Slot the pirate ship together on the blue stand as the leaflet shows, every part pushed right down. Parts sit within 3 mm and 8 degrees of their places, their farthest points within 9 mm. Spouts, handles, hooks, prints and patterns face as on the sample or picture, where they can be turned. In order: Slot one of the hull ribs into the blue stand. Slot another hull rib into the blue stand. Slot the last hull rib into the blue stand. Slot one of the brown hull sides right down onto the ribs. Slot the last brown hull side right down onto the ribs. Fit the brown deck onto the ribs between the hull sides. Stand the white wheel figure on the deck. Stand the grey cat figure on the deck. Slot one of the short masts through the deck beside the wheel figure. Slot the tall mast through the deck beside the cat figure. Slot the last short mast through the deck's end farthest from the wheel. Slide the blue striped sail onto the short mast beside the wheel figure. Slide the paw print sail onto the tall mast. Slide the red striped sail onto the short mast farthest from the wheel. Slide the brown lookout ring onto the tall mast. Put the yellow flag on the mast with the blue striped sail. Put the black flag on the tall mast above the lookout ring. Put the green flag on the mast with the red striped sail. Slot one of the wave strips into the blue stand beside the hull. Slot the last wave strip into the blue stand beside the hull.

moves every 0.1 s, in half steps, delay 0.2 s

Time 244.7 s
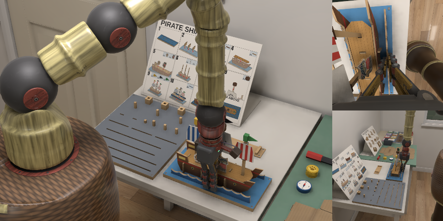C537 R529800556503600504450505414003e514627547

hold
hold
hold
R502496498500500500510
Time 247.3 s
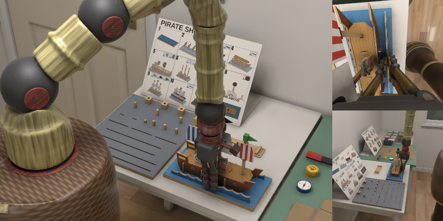C537 R529798556504600502450504414004e511626547

R496502502502500502500
R498506500504500504500
R500510498
R500514498
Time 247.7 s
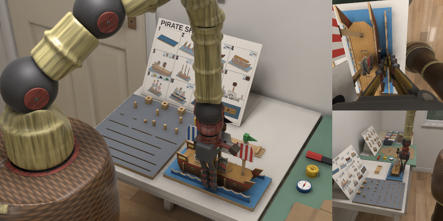C537 R529798556505600502450504414004e510626547

R500518498
R500516500
hold
hold
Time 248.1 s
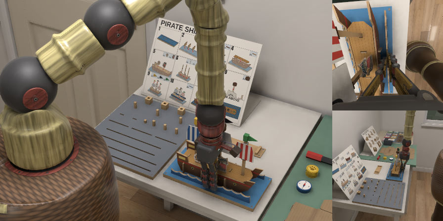C537 R529799556503600504450505413004e513627547

R498504500
R498502500
hold
hold
